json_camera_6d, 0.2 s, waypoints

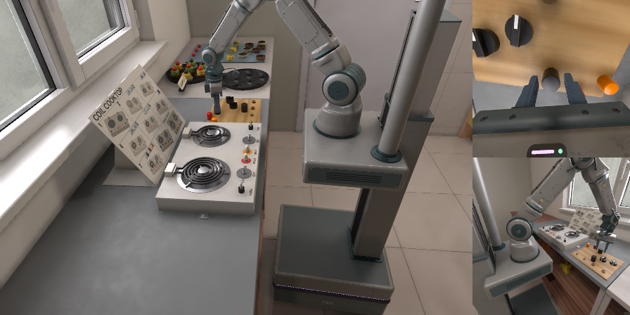R -82 -214 1334, 4 80 60, 14 59 -79, 41. Base. Camera 668, -4 -80 -60
{"arm": {"position": [-0.082, -0.214, 1.334], "rotation": [0.989, -0.117, 0.087, 0.140, 0.594, -0.792], "gripper": 0.041}, "base": [0.000, 0.000, 0.000]}

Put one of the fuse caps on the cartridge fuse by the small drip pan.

{"arm": {"position": [-0.082, -0.215, 1.334], "rotation": [0.989, -0.117, 0.087, 0.139, 0.594, -0.792], "gripper": 0.024}, "base": [0.000, 0.000, 0.000]}
